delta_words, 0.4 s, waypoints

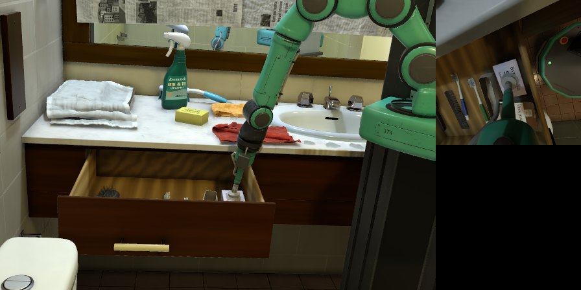R 84 604 1273, -16 98 12, 97 18 -17, 40. Camera 632, 2 33 94, 100 -7 0

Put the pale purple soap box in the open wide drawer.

R right 3 up 35 near 2 tipaway 0
